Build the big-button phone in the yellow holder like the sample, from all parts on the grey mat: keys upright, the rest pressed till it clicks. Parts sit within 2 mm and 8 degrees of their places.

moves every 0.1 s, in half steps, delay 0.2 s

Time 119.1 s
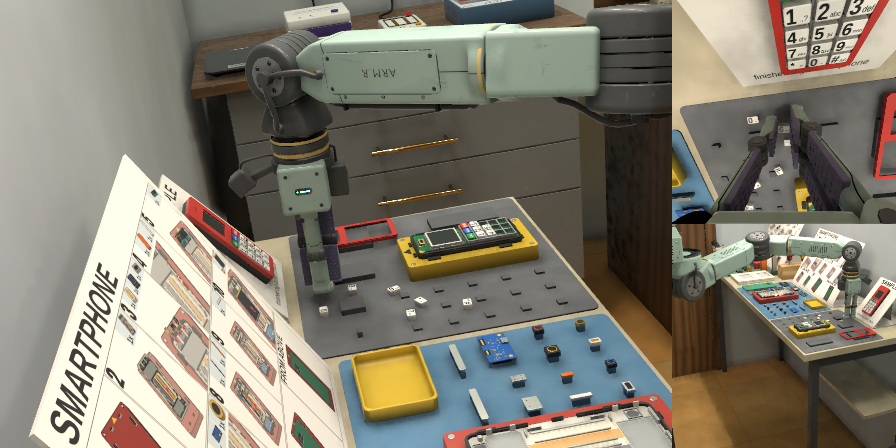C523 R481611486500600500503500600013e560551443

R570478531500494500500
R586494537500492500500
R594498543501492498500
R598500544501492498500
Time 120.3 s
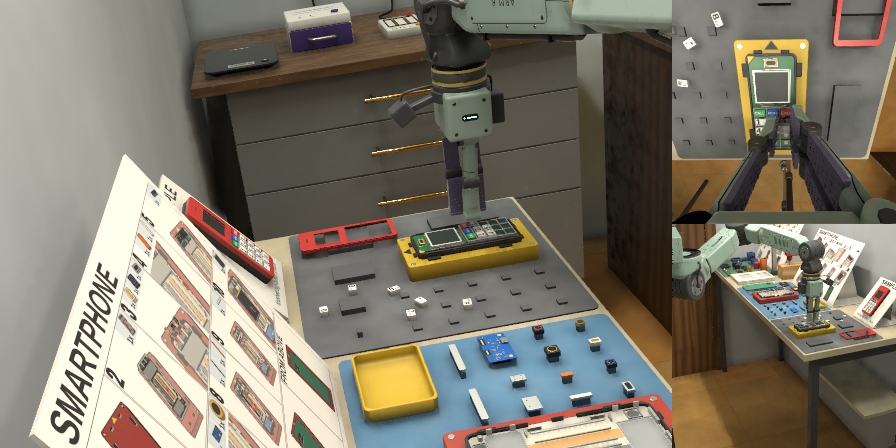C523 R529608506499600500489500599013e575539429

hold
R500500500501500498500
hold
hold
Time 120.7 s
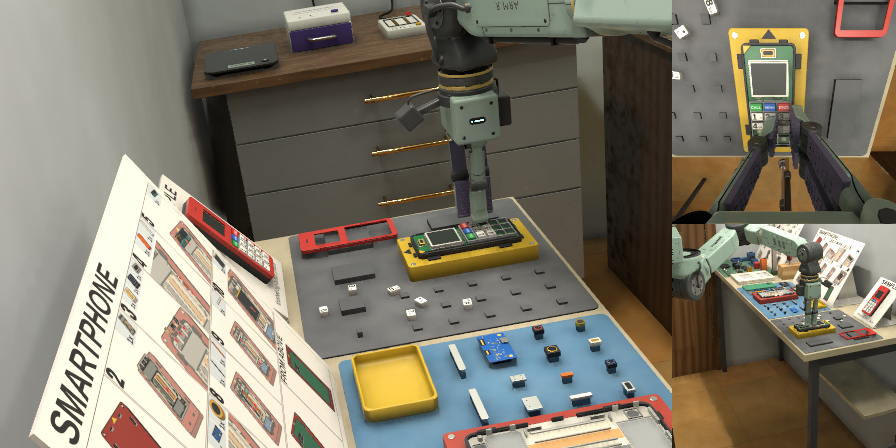C523 R529609507500600500489500599013e575540429

R500504500
R503508500
R503508500
R500506500
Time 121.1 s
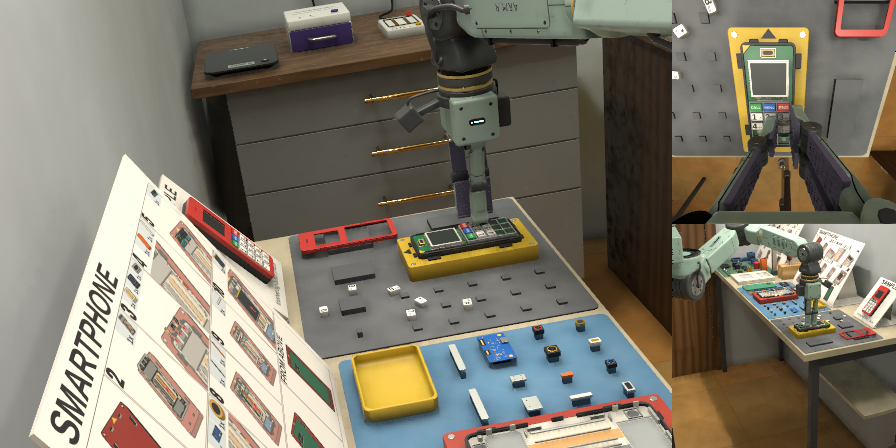C523 R529610507500600500489500599013e575540429

R498504499
hold
hold
hold
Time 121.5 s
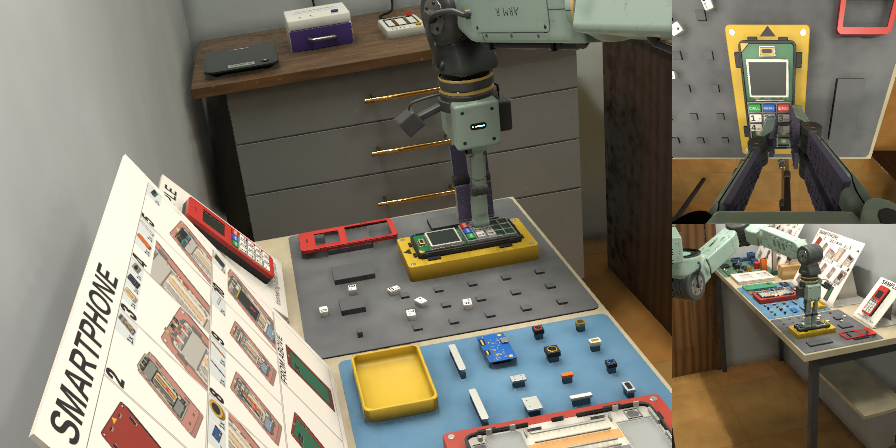C523 R529611507500600500489500599013e575540429

R500500500500500500506
hold
hold
hold
hold
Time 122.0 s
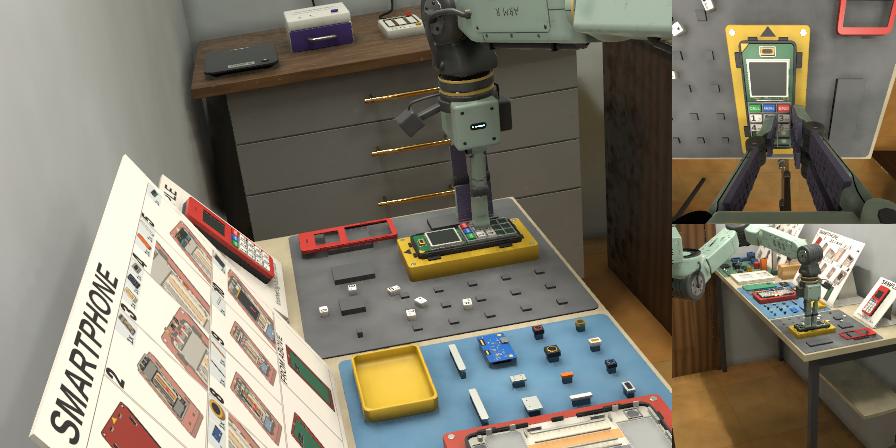C523 R529610507500600500489500599019e575540429

hold
R500494500
R500488500
hold
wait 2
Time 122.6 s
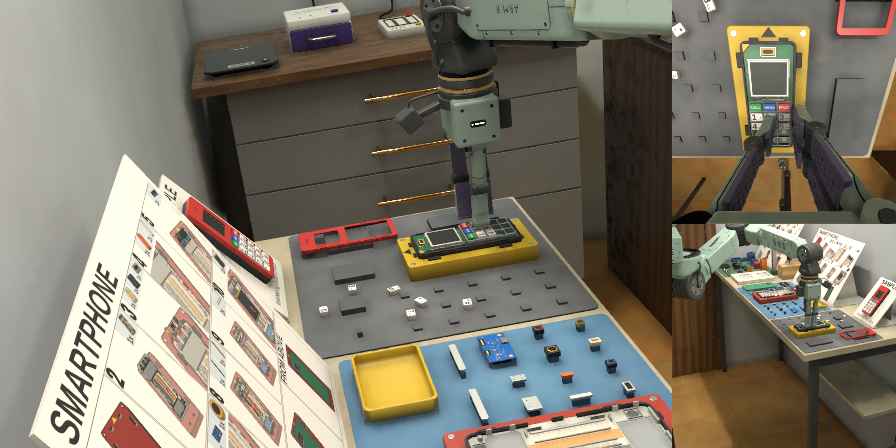C523 R529609506500600500489500599019e575540429

R488500483500480500496e505508491
R476500460500456500500e508526481
R461500434500428500500e516524474
R450500418500410500500
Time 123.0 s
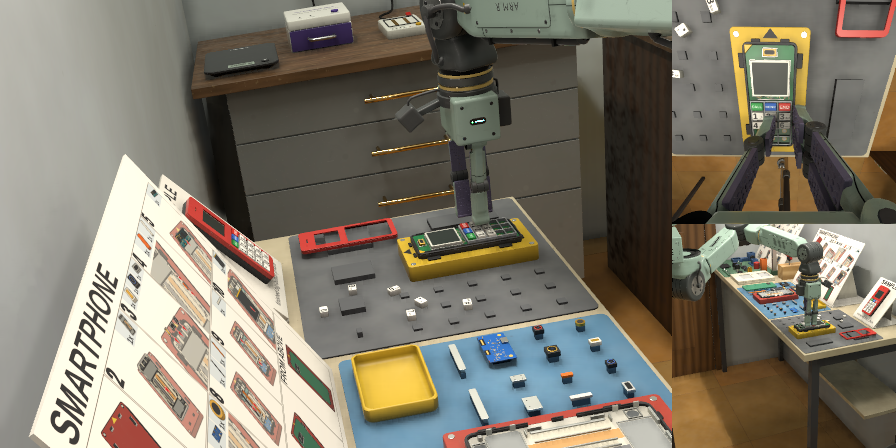C523 R527609504500600500480500598016e576542427

R444500411500402500500
R442500409500398500500
R444500411500400500500
R444502411497400500500
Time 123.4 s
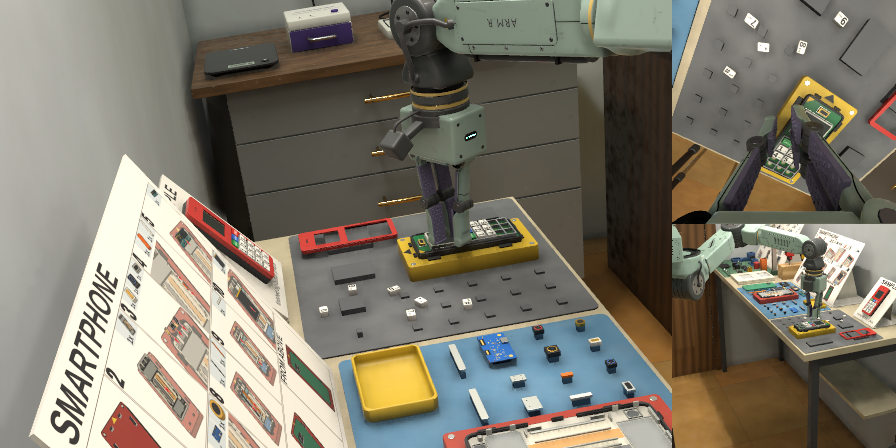C523 R515609485501600501419500559015e581542423

R454510427497418500500
R466522444499436502500
R481530469499466502500
R492528488499486502500
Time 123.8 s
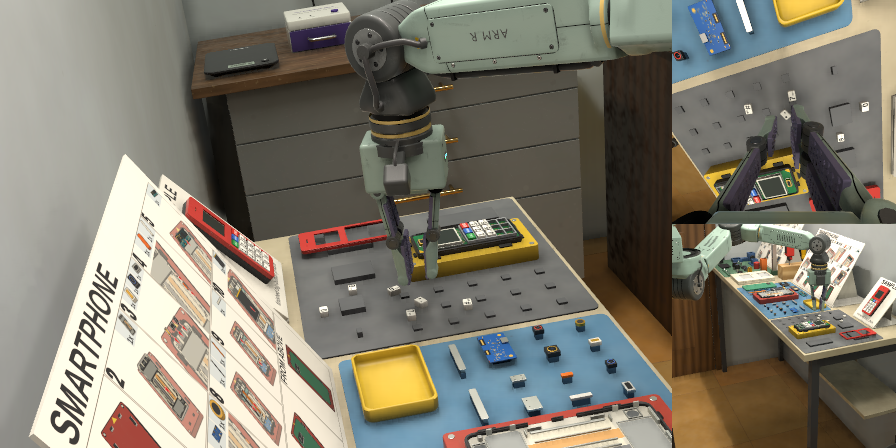C523 R506610471501600500400501507015e582541423

R499518502
hold
hold
hold
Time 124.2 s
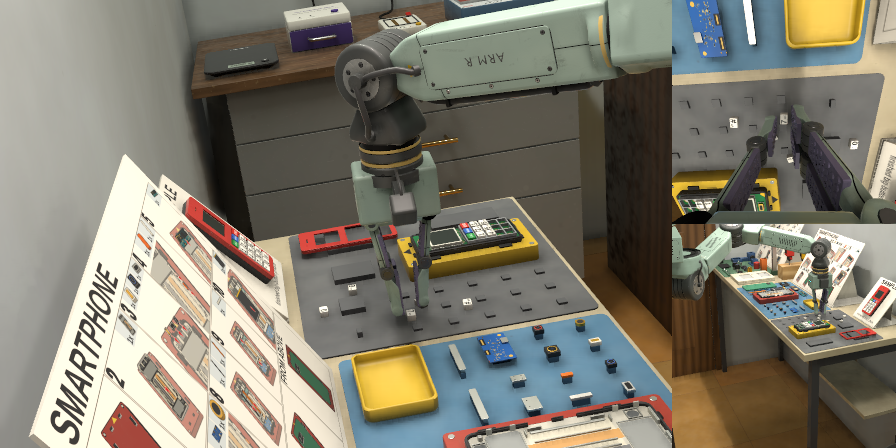C523 R504615468500600500400500495015e581542422

R500506500500502500500
R500514500
R500516500
R499514502
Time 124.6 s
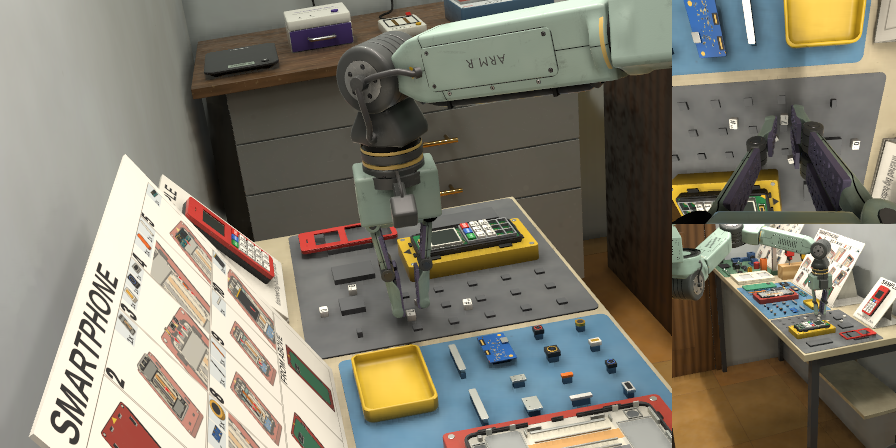C523 R504616468500600500400500496015e581543422

R499508502
hold
hold
R500500500500500500493
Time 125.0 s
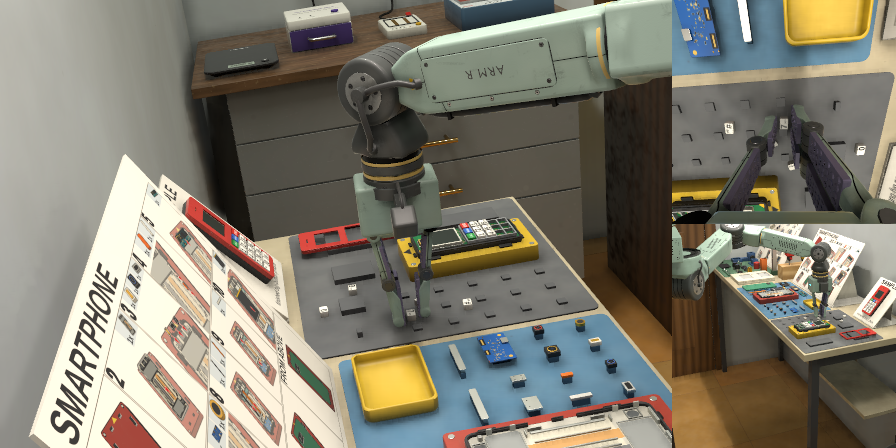C523 R504618468500600500400500496015e581544422

hold
hold
hold
hold
hold
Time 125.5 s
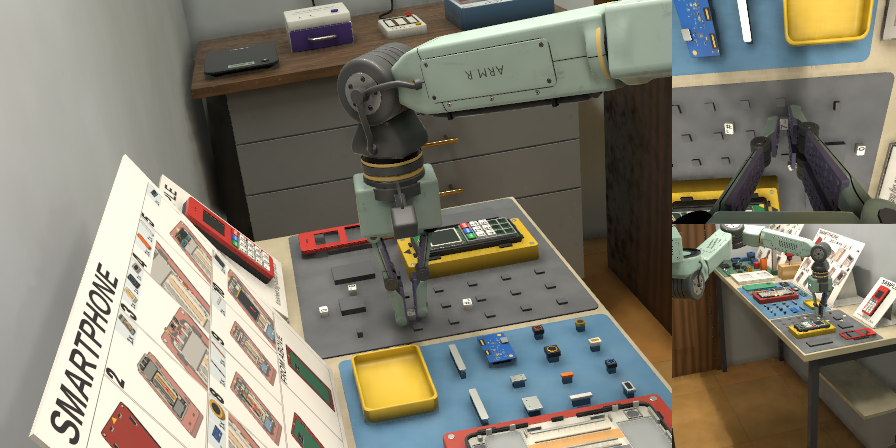C523 R504618468500600500400500496009e581544422

R500484500
R500468500500502500500
R503452503500508500500
R508450506500520500500
R516464518500548500500
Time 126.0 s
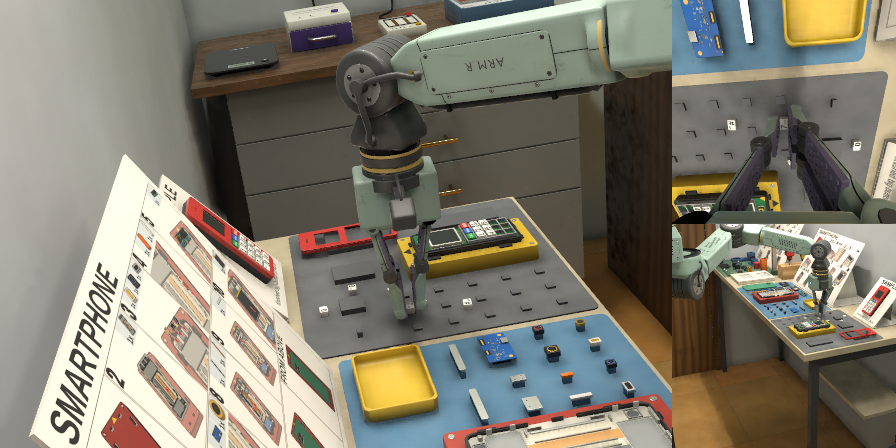C523 R504614468500600500400500498009e582541423

R525482526500576500500
R530494532500594500500e503518490
R537498537498606499500
R538502539498610499500
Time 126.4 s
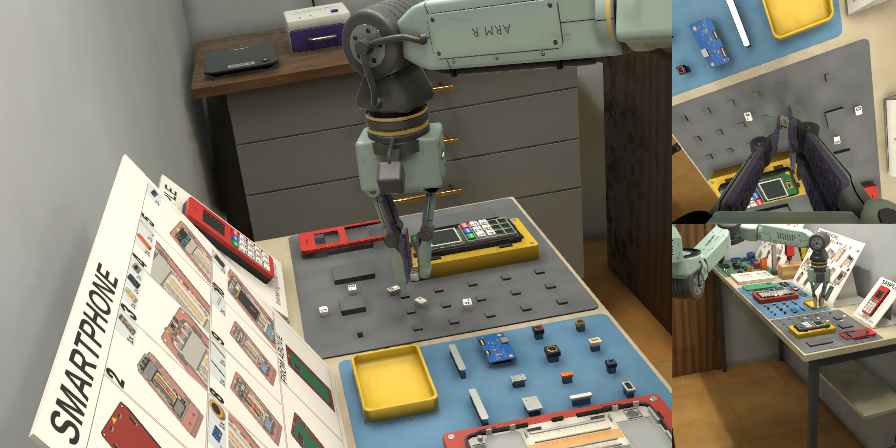C523 R508607472500600500407499537009e583541421

R535502539501608498500
R535500539501608498500
R537500537500608500500
R538500539500610500500
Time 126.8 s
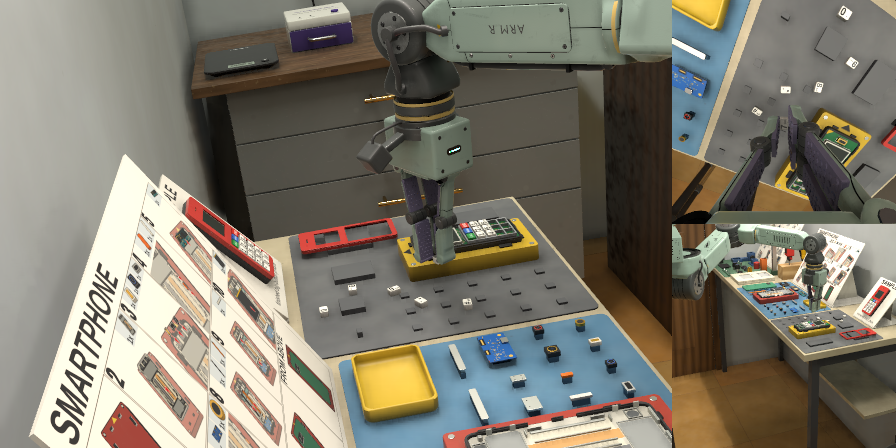C523 R516607480500600500462500592009e583545420

R537500537501608498500
R535500539501610498500
R537502540498610499500e486528501
R537500540500610500500
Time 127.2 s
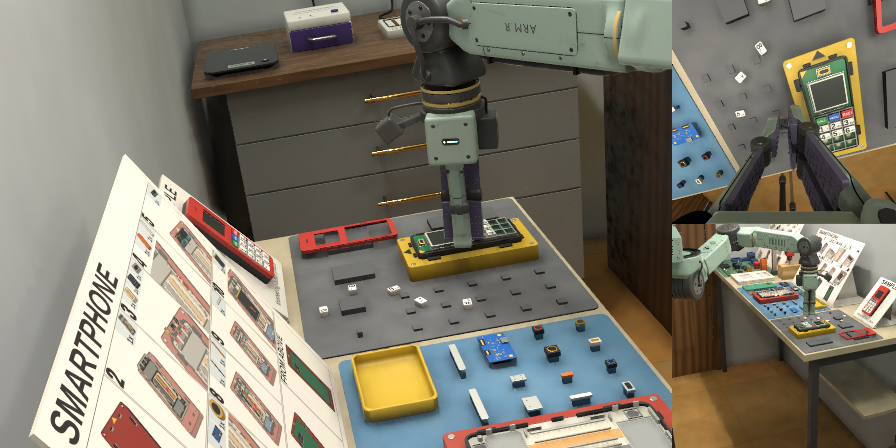C523 R524607488500600500539500592009e582549419

R535500539500608500500
R530502532500594500500
R525504526500574500500
R516508515500544497500
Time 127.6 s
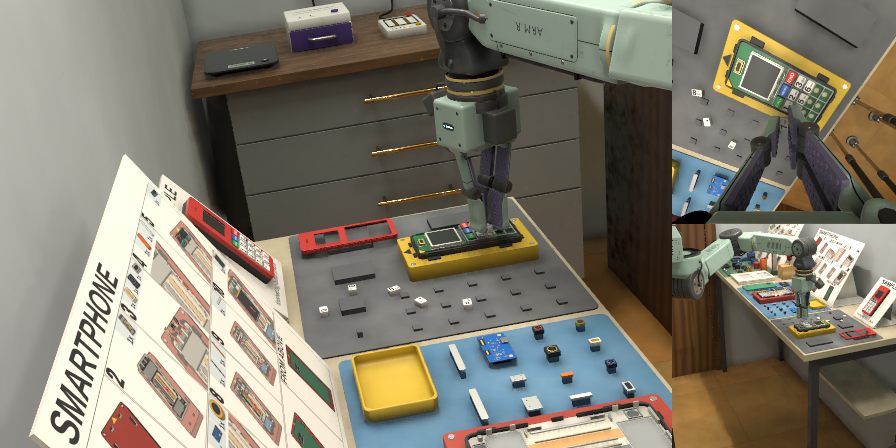C523 R532607497499600500595501531009e580554420

R506510505500518497500
hold
R500502500
hold
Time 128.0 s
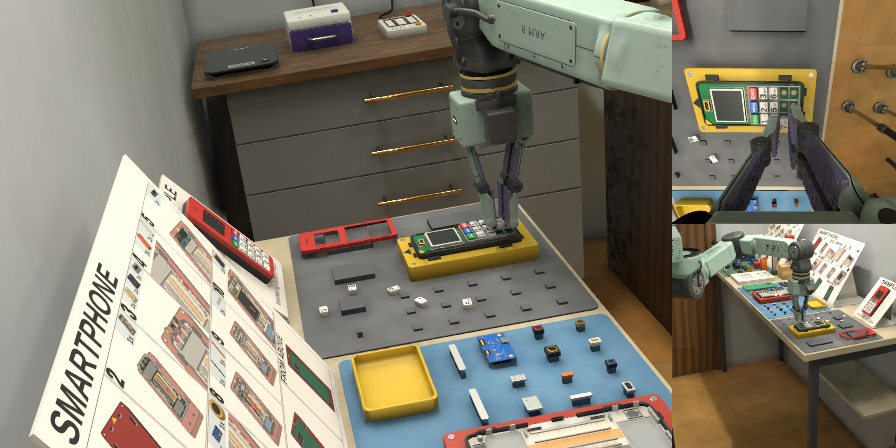C523 R534609499500600500599500510009e578555421

hold
R500504500502502501500
R500508500502504501500
R500508500
R500508500
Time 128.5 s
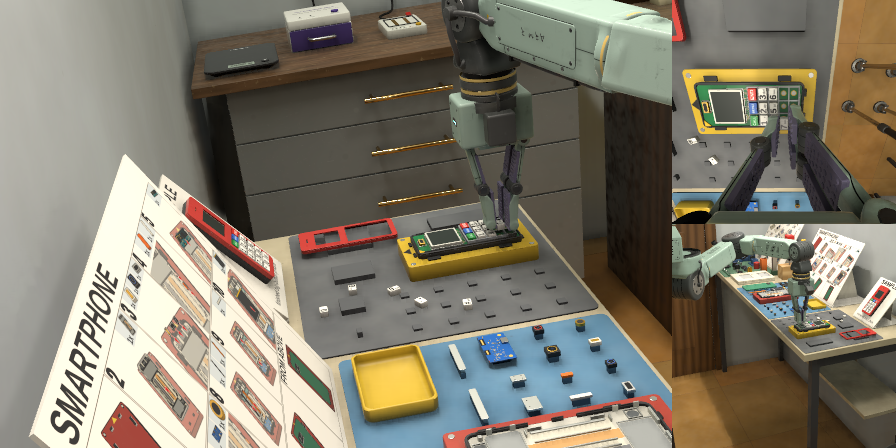C523 R534610499500600501600500509009e579556420

hold
hold
hold
R500500500500500500506
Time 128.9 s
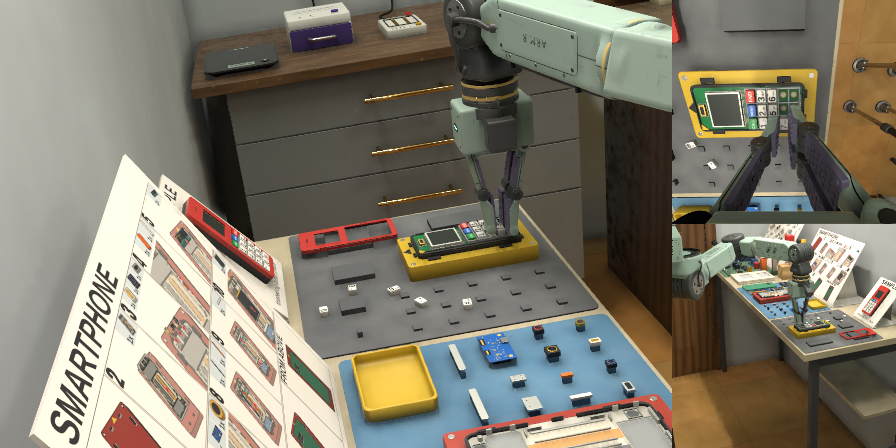C523 R534611499500600501600500509009e579557420

hold
hold
hold
hold
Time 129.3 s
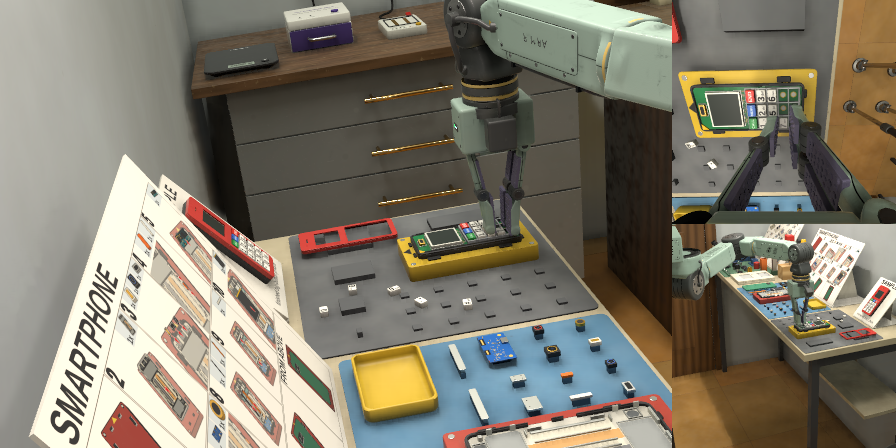C523 R534611499500600501600500509015e579556420

hold
R498494499
R494488498500506500500
R473486486500530500500
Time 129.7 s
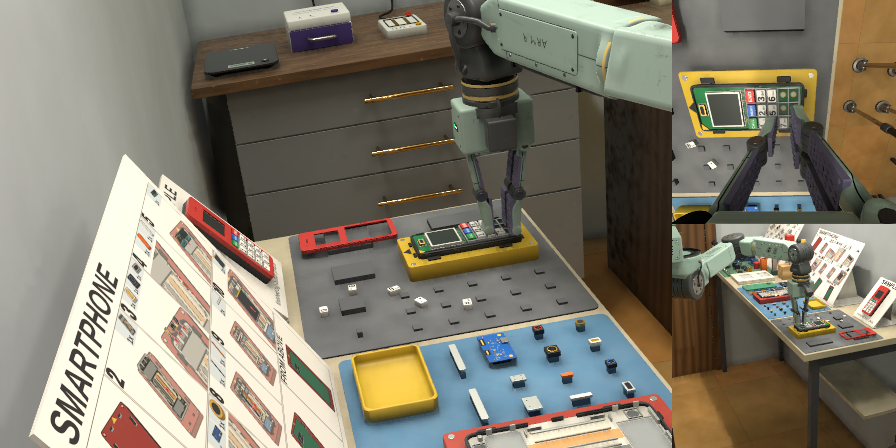C523 R534610499500600501600500509015e579556420

R446490474500558500500
R422496463500582500500
R410500458499596502500
R404500456499602502500
